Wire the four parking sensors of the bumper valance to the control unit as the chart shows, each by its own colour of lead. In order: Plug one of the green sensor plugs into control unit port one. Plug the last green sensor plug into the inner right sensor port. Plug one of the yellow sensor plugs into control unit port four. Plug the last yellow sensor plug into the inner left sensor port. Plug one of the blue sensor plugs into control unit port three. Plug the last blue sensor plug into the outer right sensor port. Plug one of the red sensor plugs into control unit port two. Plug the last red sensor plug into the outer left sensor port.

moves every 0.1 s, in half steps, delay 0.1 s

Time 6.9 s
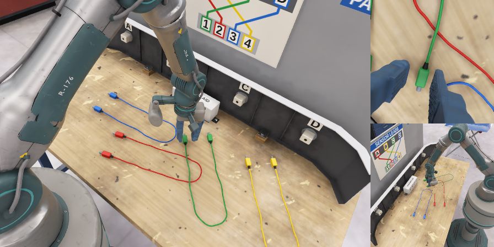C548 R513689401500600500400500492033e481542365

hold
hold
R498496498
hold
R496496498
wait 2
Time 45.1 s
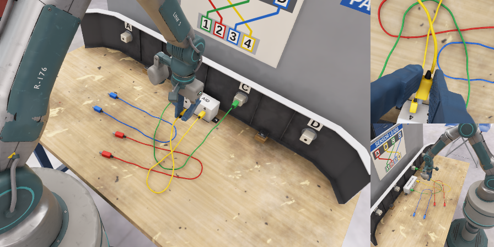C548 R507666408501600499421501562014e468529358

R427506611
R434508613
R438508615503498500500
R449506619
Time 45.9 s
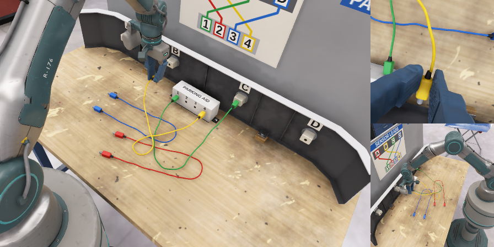C548 R484669456501600499421501561014e457547384

R524498537
R514496517503500500500
R508498507
hold
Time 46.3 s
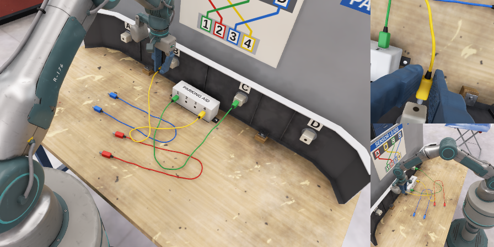C548 R489669466500600500421500561014e460556389

hold
hold
hold
hold
R503496495
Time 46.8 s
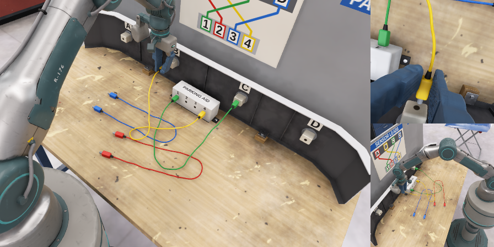C548 R489669467500600500421500561014e460556389

hold
hold
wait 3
R502498499
R503498500
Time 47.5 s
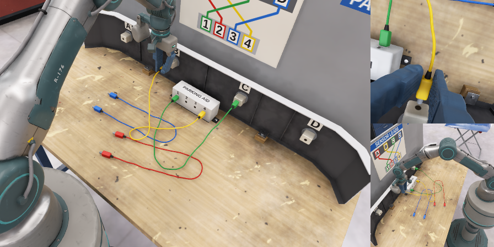C548 R490669466500600500421500561014e460556389

R504496502
R504496502
R505496503
R507498505
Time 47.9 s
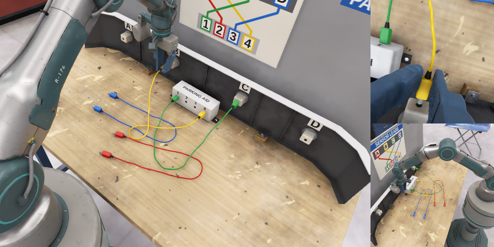C548 R490669467500600500421500561014e461557389

R507498505
R507498505
R508496507
R510496510
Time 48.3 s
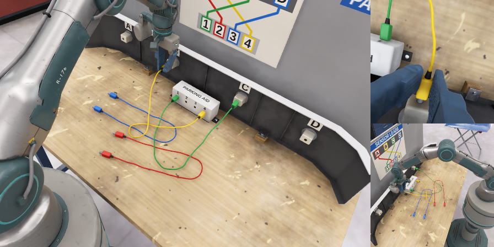C548 R491669469500600500421500561014e461559390

R510496510
R511496511
R514496514
R515496516
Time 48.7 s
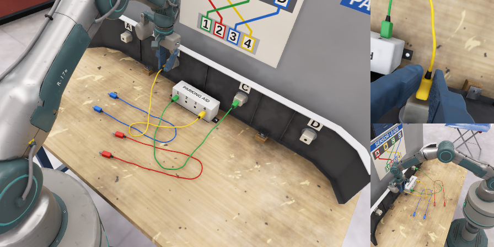C548 R493669471499600499421500561014e462562391

R500498497500500500500
R500498497502500499500
hold
hold
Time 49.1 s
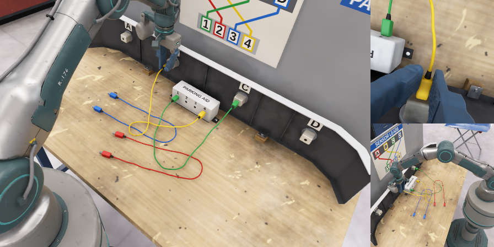C548 R493669471500600499421501561014e462561391

hold
hold
R499496496503498500500
R498496494
R498496494500500500500
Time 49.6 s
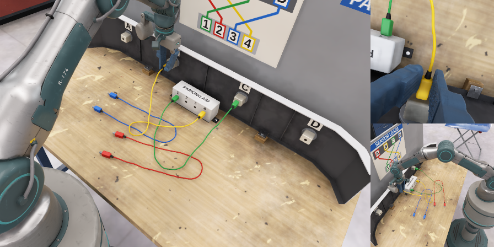C548 R493669470500600500421500561014e462560391

hold
hold
R498496494500500500510
R498496494500500500507
hold
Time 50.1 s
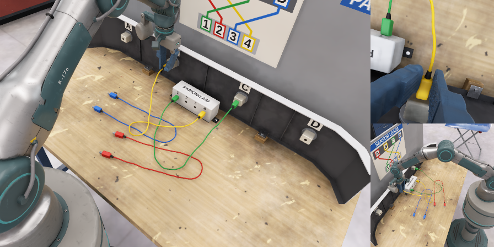C548 R493669470500600500421500561014e462560391

hold
hold
R498492497
R491482492500500500511
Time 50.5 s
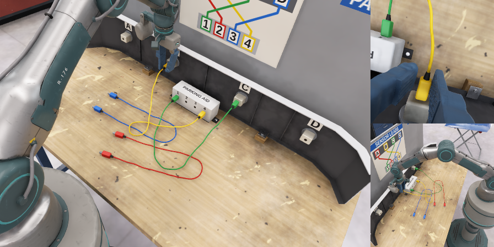C548 R492669470500600500421500561022e462560390

R476456478500496500500
R461438462500488500500
R439444446500464500500
R421466438500442500500
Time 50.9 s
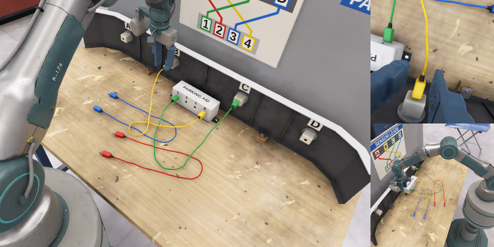C548 R486660465500600500417500555033e456547384

R412488438500432500500
R412502438498428501500
R413518438498428501500
R414526440498428500500
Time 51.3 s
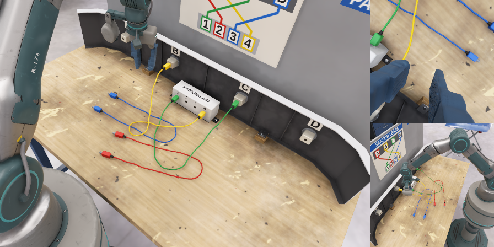C548 R470658454501600500401500514033e449538378

R415536441498428500500
R417542443500430500500
R422548444499430502500
R427554446499430502500
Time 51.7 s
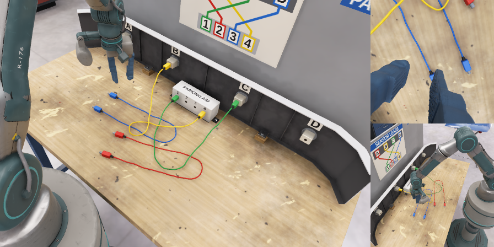C548 R452666441501600501408501461033e440533375

R433564452499430502500
R441570459500434500500
R459562470500450500500
R475548481500466500500
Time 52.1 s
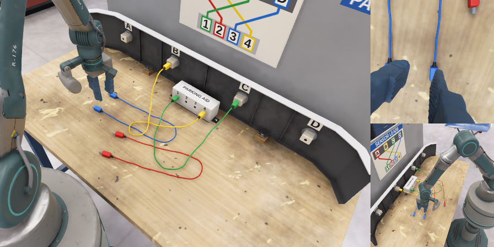C548 R437680431500600500439501421033e434535378

R488528489498482501500
R494512494
R498502496501500502500
hold
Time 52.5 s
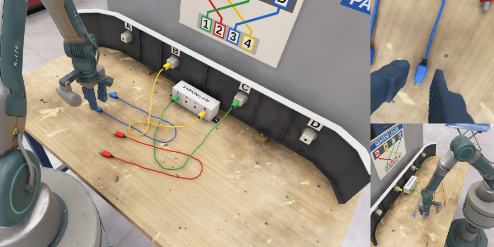C548 R433687429500600500453500412033e432539382

hold
hold
R508506502500502500500
R514516504500504500500
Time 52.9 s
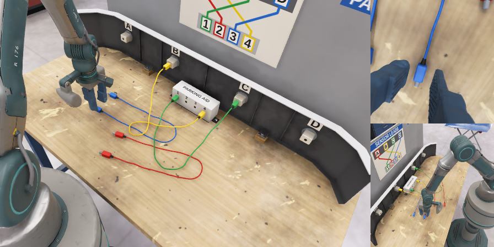C548 R433687429500600500453500412033e432539382

R511524503
R503526501
R498522497
R499512498
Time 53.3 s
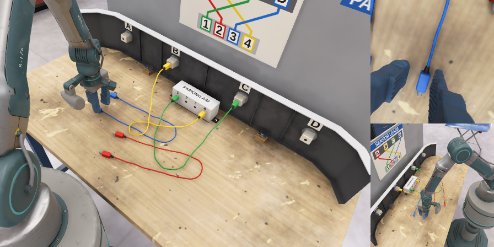C548 R435693430500600500451500413033e433543385

R502506499
R504504503
R504502503
R503500501
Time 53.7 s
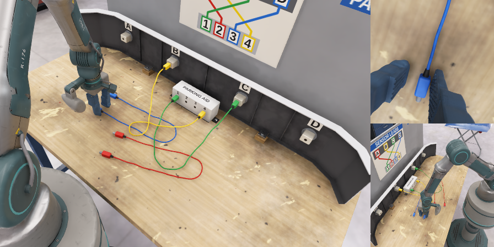C548 R435695430500600500451500413033e434545387

hold
R501498497502500499467
hold
R499498498500500500500
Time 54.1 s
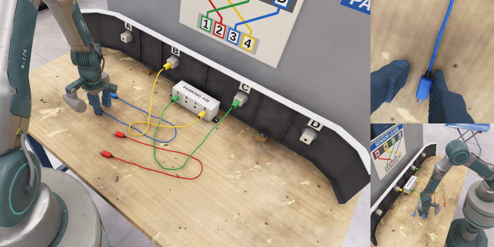C548 R436696431500600500451500413032e434546387

hold
hold
hold
R501488497
R505476497500502500500
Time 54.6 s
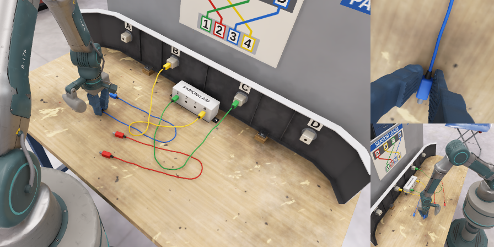C548 R436696431500600500451500413014e434546387

R511446496500514500500
R519418494500528500500
R535400492500542500500
R554402489500552500500
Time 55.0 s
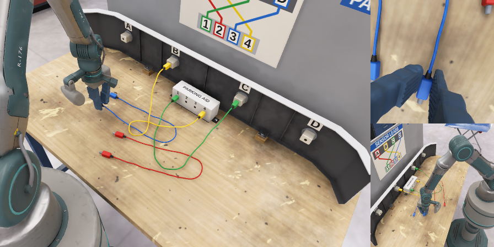C548 R438685431500600501442500418014e435538381

R574420485500558500500
R593440481499558501500
R606462480497558500500
R612476481498558499500
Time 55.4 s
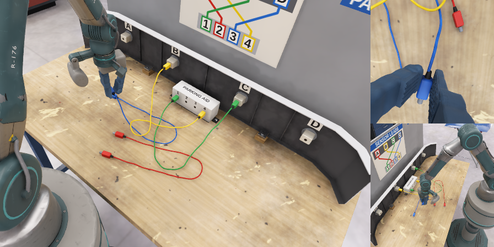C548 R453668428499600501415500448014e442528370

R613488484499558497500
R614492488501558498500
R617496491500558498500
R617500494500558498500
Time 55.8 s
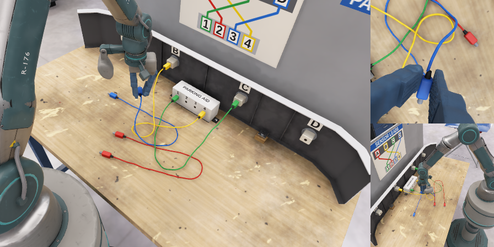C548 R477665425499600500401499489014e453529366

R614508500500558498500
R611518504500558498500
R604536505502558498500
R589558506501554497500
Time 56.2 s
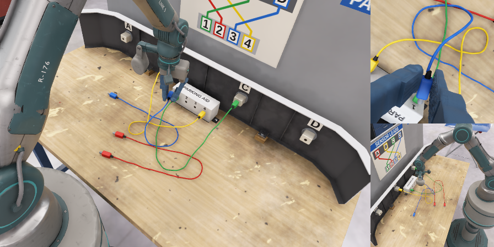C548 R501667426499600500405499532014e466535367

R556576507501540497500
R527582507501526497500
R510564508
R506540508502502499500
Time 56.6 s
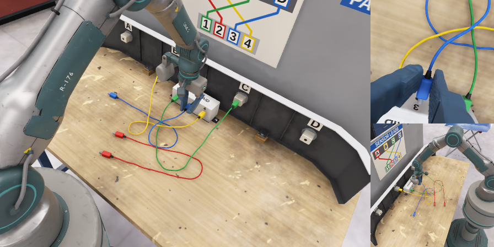C548 R515682427500600499420500560014e477547373

R504518505
R501506502
hold
hold
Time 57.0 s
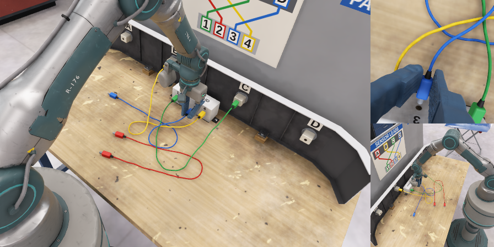C548 R516688428500600500421500561014e479552376

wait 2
R497498500
hold
R497498500
hold
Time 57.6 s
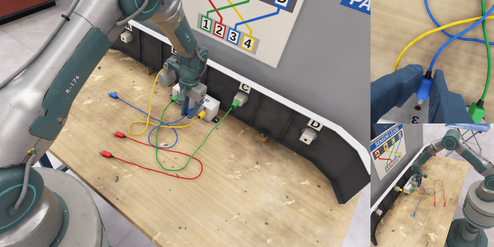C548 R516688429500600500420500561014e479552376

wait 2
R500498500
R501498502
R504498502
R504498502
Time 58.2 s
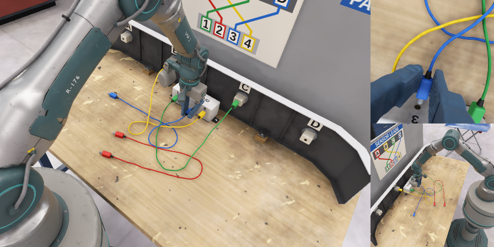C548 R516688429500600500420500561014e479552376

R505496504
R505496506
R506496508
R506498508
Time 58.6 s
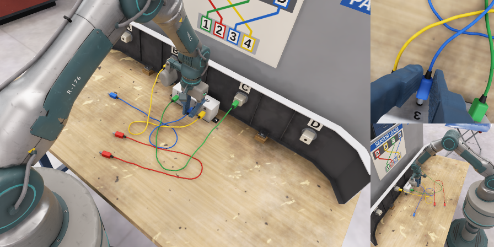C548 R517688430500600500420500561014e479553377

R506498508
R507498510
R510498513
R510498513
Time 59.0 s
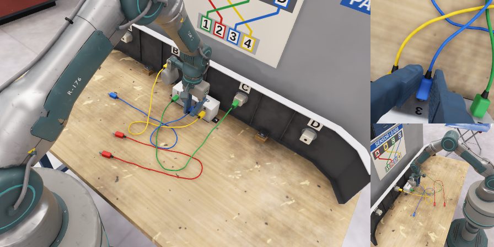C548 R518688432500600499421500561014e480555377

R512498516502500499500
R513500517
R512498516
R500498500
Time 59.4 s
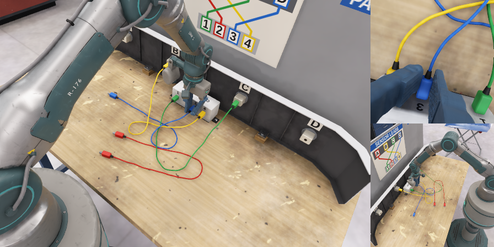C548 R519688433500600499421500561014e480556378

hold
hold
R500498500500500500500
hold
hold
